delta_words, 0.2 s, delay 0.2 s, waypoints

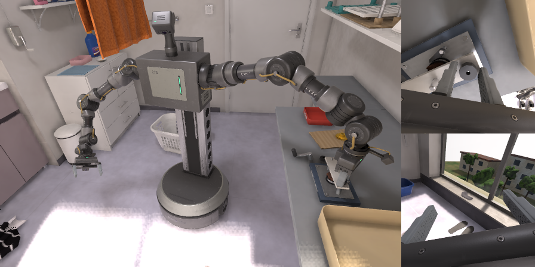R -644 807 879, 48 7 -87, -78 -41 -46, 110. L 457 608 568, 0 100 0, -75 0 -66, 35. Base. Camera 1514, -4 56 83, 100 7 0

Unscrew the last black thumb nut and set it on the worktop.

R right 0 L left 1 cw 56 B500500500
